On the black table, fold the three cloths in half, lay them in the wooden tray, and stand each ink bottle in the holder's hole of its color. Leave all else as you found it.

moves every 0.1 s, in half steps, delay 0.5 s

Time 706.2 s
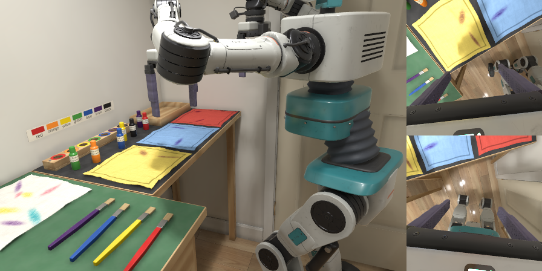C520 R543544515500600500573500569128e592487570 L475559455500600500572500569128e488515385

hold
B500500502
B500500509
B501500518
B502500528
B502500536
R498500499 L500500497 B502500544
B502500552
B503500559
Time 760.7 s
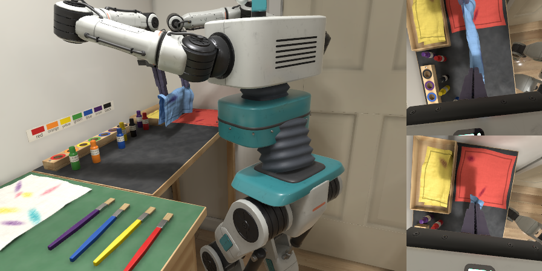C520 R476561569507598521592503460002e546493561 L458561527508597523592502460002e420495443

R489496561504500508500 L489494561504500508500
R487496562505500509500 L487496562505500509500
R489498564507500511500 L487498562507498511500
R489498564507500514500 L487498562507498514500
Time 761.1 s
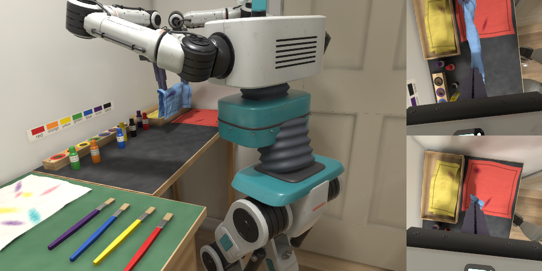C520 R474558582502597523591507460002e547494563 L455558540504597525591507460002e424493454

R489496564509500515500 L487496562507500516500
R486496564509500518500 L486496564509500518500e531492541
R482498563509500520500 L480498562510500519500e531492538
R476498561509500520500 L474498559509500520500e528496536
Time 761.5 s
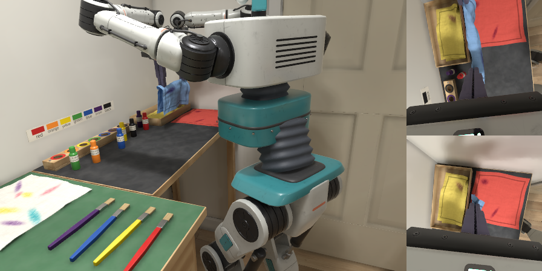C520 R471558596496597526591514460002e547496564 L453557553497596528591514460002e428492465

R468498554511500522500 L468498554509500523500e524498530
R461500548512500523500 L461500548511500525500e519498521
R457502540511500525500 L455502538512500526500e513500513
R455502533511500525500 L455504533512500526500e510500510
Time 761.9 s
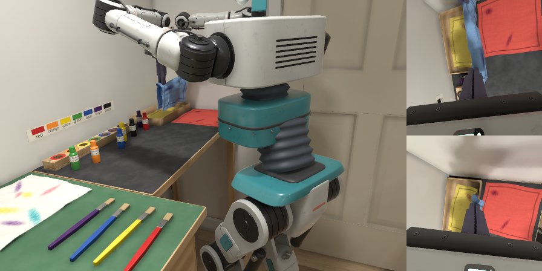C520 R468557610484594531588528461002e551499567 L450557567485593533588527462002e434491474

R455506530511500525500 L456506528511500525500e508502509
R456508528512500526500 L454508527511500525500e507506511
R456510528512500526500 L454512527512500523500e505508509
R456514526511500525500 L454514524512500523500
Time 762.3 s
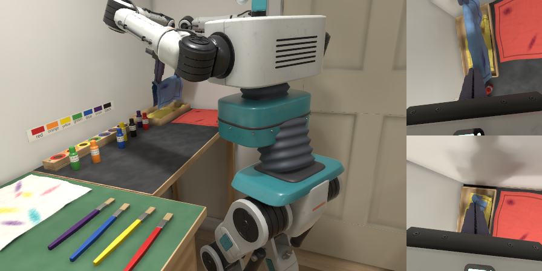C520 R459557621467586539581547465002e551502568 L440557579467585541581548465002e439491480

R454522521511500525500 L454520521511500525500
R455528520511500522500 L456528518509500523500
R465530518509500518500 L466530516509500518500
R475526511507500514500 L475526511505500512500
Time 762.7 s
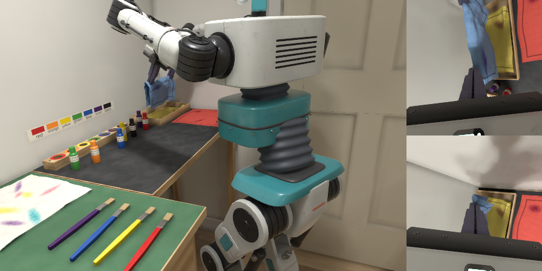C520 R450559626454576545572562469002e552506570 L432559584455576546572562469002e441492482

R486520507504500508500 L485520506504500508500
R492512504502500504500 L492512504
R496504502 L497506500500498503500
L498502499
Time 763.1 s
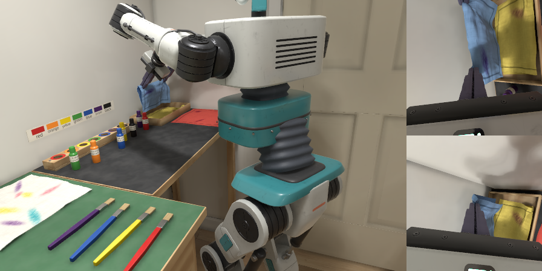C520 R440565631442564550560576474002e549513569 L422565589443564552560575474002e441497485

R500500500 L500500500500500500500
L500500500
hold
hold
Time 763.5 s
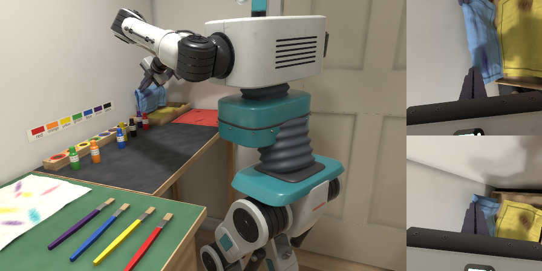C520 R439567632440561551558578475002e549516569 L420567589441561552558578475002e442499487

hold
hold
hold
hold
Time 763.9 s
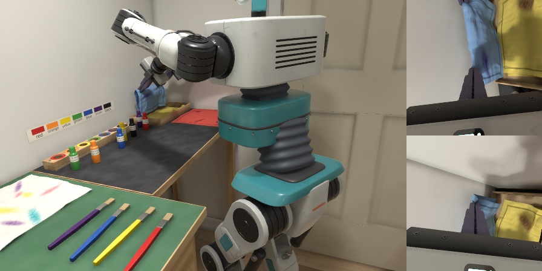C520 R439568632440561551558578475002e548516569 L420567589441561552558578475002e442499487

hold
hold
hold
hold
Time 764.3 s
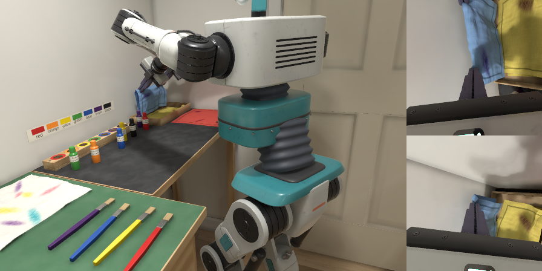C520 R439568632440561551558578475002e548516569 L420567589441561552558578475002e442499487

hold
hold
hold
hold
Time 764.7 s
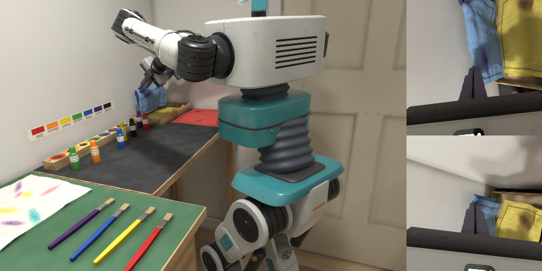C520 R439568632440561551558578475002e548516569 L420567589441561552558578475002e442499487

hold
hold
hold
hold
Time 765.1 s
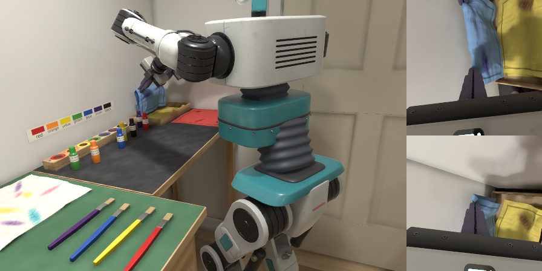C520 R439568632440561551558578475002e548516569 L420567589441561552558578475002e442499487

R504500498 L503500497
R508502496498500499500 L507502495500500497500
R515504494498500496500 L514506493498500496500
R522508492498500493500e515484507 L520510491498500493500
R527518489495500491500 L527516489495500491500
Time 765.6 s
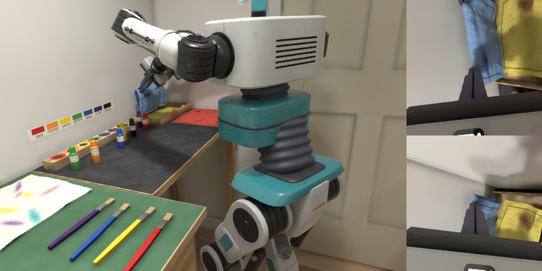C520 R439568632440561551558578475002e548516569 L420567589441561552558578475002e442499487

R530526486493500489500 L530522486495500488500e500498500
R530530489495500488500 L530530486495500488500e502502504
R527532489495500488500 L527532486495500488500
R526534488495500488500 L526536488495500488500
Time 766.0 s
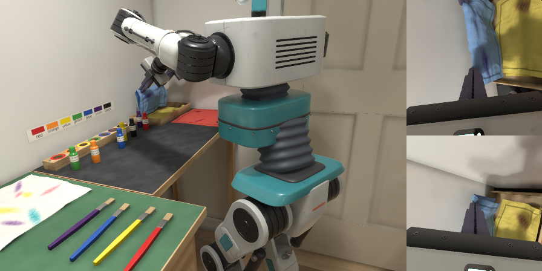C520 R442569630441564550560576474002e551514570 L423569588443564552560575474002e441499486

R525536489495500488500 L525536489495500491500
R525536489495500488500 L525536489495500491500
R523536491495500488500 L525536489495500488500
R525538489495500488500 L523536491494500485500
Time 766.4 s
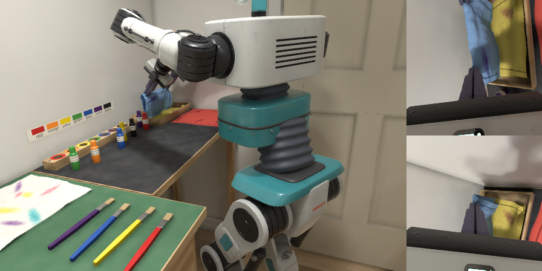C520 R448575627447570547566569471002e554514572 L430575585449571549567569471002e441499486

R525538489494500485500 L523536491493500486500
R525536489494500485500 L525536489493500486500
R523534488494500485500 L525534489493500484500e497512500
R525534489493500484500 L523534488493500484500e497512500
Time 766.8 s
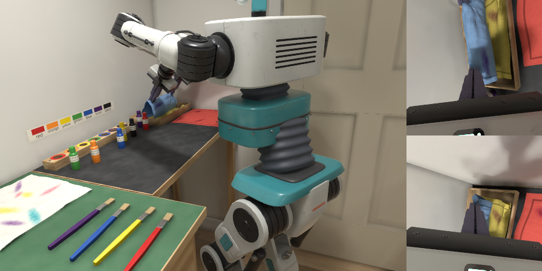C520 R453581625453576545571563469002e555515572 L435582583454575547571563469002e440503486

R525532489493502484500 L525532489494500485500e497514500
R520526491493502486500 L520526491495500488500
R515520494496500489500 L516520493495500491500
R509512495498500493500 L509512495498500493500
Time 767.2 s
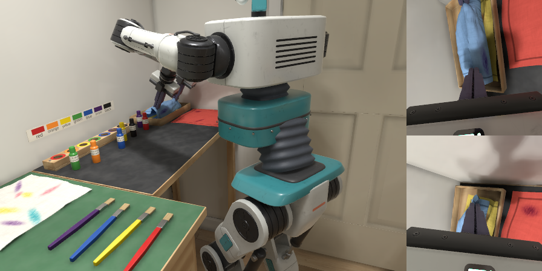C520 R458589623461582541577554466002e554517572 L440589581463582543578553466002e439507487

R507508498498500496500 L505508497498500496500
hold
hold
hold
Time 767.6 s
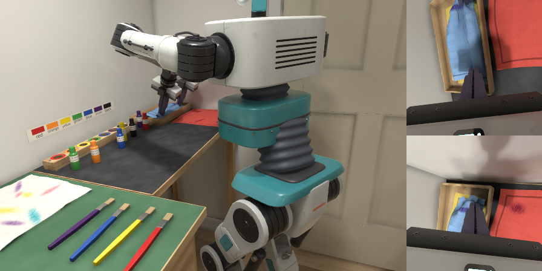C520 R463596621470588537582543463002e551519571 L444596579471587539583543464002e439509487

hold
hold
hold
hold
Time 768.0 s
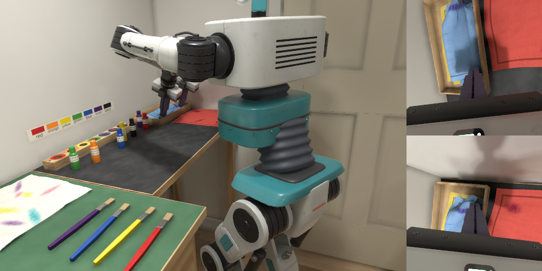C520 R464597621473589536584541463002e551520571 L446597578474589538584541463002e439510487

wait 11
R500496500 L500496500
R499490502502500501500 L499490502
R496478502502500504500 L496478502502500504500
R492468504503500505500 L492468504502500507500
R488456505504500508500 L488458505502500510500
R484450507505500512500 L484450507504500511500
R481446508507500514500 L481446508505500512500
R480446509507500514500 L480446509507500514500e507464495
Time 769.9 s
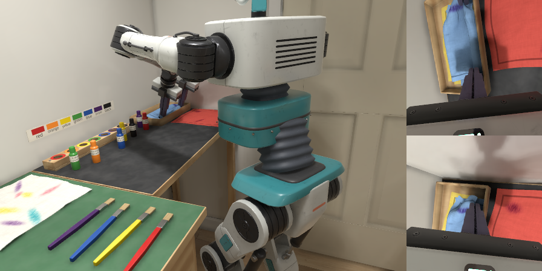C520 R464595621471588537583542464002e552518571 L445595578473588539583542464002e439509487

R475446511506500515500 L475446511506500515500e508466496
R475448511506500515500 L474448512506500515500
R474450512506500515500 L471450513507498516500
R470450514507500516500 L469450513507500516500
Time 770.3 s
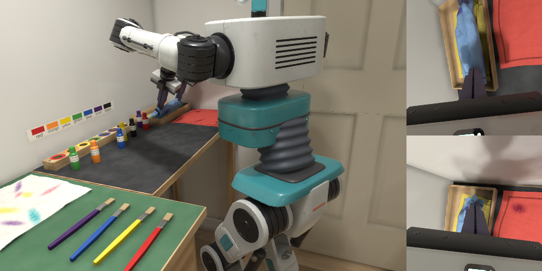C520 R460583622463583541579551466002e555514572 L441583580465584542579551465002e439504486

R466456516509500518500 L467458514509500518500
R460466517509500520500 L460466517509500520500
R458480520509500520500 L459480518509500520500
R455492520509500520500 L457490521509500520500e509500508
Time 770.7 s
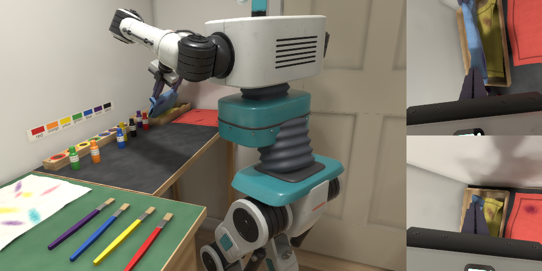C520 R455573624455578544573560468002e556510572 L436573582456578545573560468002e440498485

R452500520511500522500 L455500520509500520500
R454502521511500522500 L455502520509500520500
R463510516507500516500 L463510516507500516500
R475516511505500512500 L475516511504500511500e498526509
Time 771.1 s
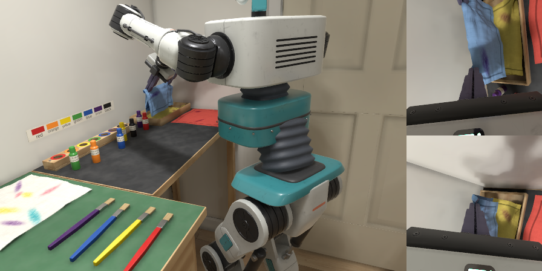C520 R445565629444567549563573473002e555510572 L427565586445566551563573473002e441496485

R485514506 L485516506502500507500e493528505
R492512504502500504500 L492512504502500504500e492524501
L496506502
R499502502 L497500500502500501500
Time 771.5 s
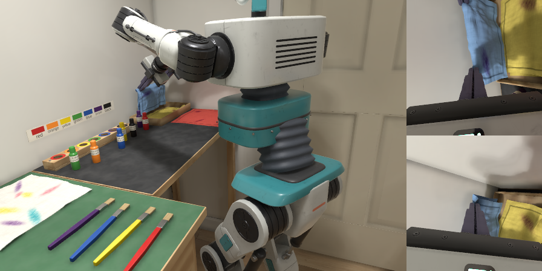C520 R437566632436556552553582477002e549516570 L419566590437556554553582477002e442499487

L500500500
hold
hold
hold
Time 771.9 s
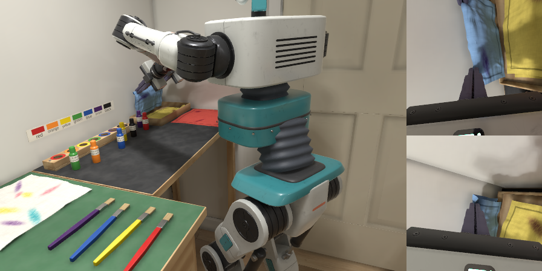C520 R435569633434553553550584478002e548519569 L416569591435553555550584478002e441503488

hold
hold
hold
hold
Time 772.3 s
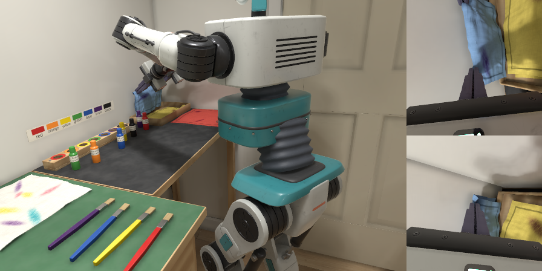C520 R435569633434553553550584478002e548519568 L416569591435553555550584478002e441504488

hold
hold
hold
R500502500 L501502498
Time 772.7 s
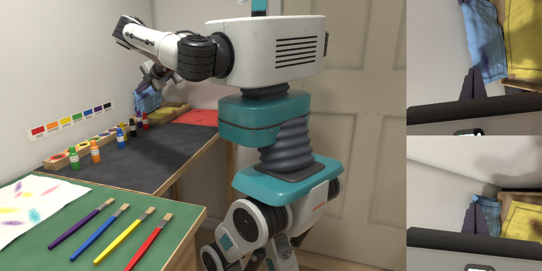C520 R435569633434553553550584478002e548519568 L416569591435553555550584478002e441504488

R501506498 L501506498
R504512498500500497500 L504512498498498499500
R510516498 L508516496500498497500
R516516493498500496500 L516514493499500494500
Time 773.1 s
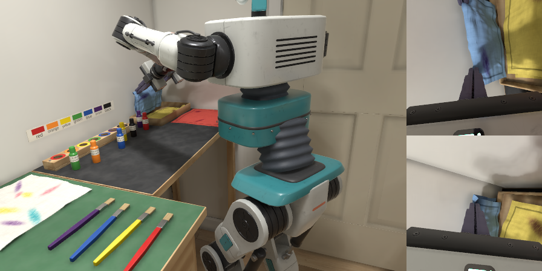C520 R435569633434553553550584478002e548519568 L416569591435553555550584478002e441504488

R523512491496500492500 L523512491496500492500
R527508489496500489500 L529508487495500491500
R529508487495500488500 L529508487493500489500
R529510487495500488500 L527510486495500488500
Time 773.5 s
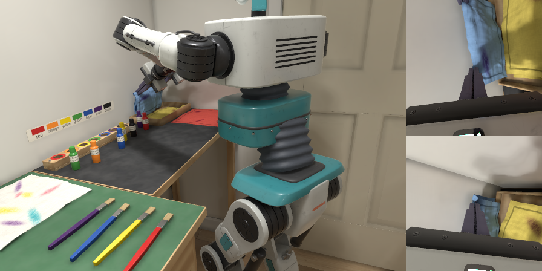C520 R436572633435554553551583478002e548520569 L418572590436554554551583478002e441505488

R529514487495500488500 L527514486495500488500
R526518488495500488500 L526518488495500488500
R525520489495500488500 L526522490495500488500
R523522491495500488500 L523524491495500488500e500502500
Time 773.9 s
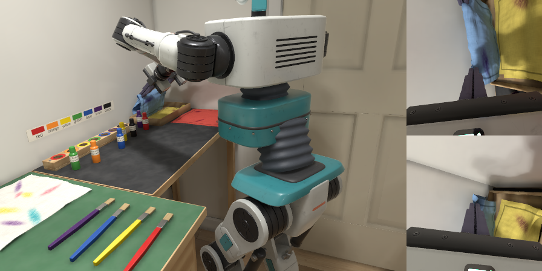C520 R442573630439561551557578475002e552517571 L424573588440561552558578475002e441504488

R520524491495502488500 L520524491495500488500
R516522493495502491500 L516520493495500491500
R512518495496500492500 L511516493498500493500
R508512496 L508512496498500496500
